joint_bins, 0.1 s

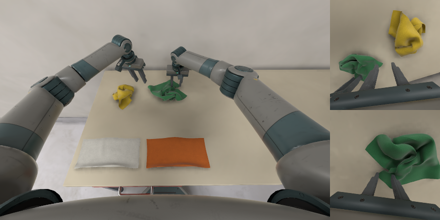R joints 71 6 -85 45 66 -70 46, 810 -75 820, 21 -1 -98, 7 100 0, 44. L joints 65 24 -64 71 65 -82 21, 765 151 898, 16 -17 -97, 34 93 -11, 48. Torso joints 775. Base. Head 0 55. Camera 130 1 1489, 57 0 -82, 0 -100 0

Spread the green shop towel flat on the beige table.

128 127 128 126 128 129 127 89 128 128 128 128 128 128 128 95 128 128 128 128 128 128
